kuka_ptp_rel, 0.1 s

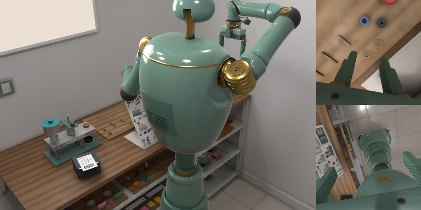R joints 124 8 -97 95 -90 104 -129, 348 26 582, 0 0 -100, 0 -100 0, 110. L joints -12 25 52 83 64 -115 18, 160 622 144, 0 0 -100, 49 -87 0, 38. Torso joints 568. Base. Camera -909 -830 1113, 58 65 -48, 73 -68 -3

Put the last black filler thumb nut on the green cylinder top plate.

R: PTP_REL {A1 -0.03, A2 -0.03, A3 -0.05, A4 -0.13, A5 -0.01, A6 0.01, A7 -0.12}
L: PTP_REL {A1 0.07, A2 0.03, A3 -0.06, A4 -0.07, A5 -0.04, A6 0.00, A7 0.03}
SET_base({forward 7.4, left -0.4, turn_left -0.01})
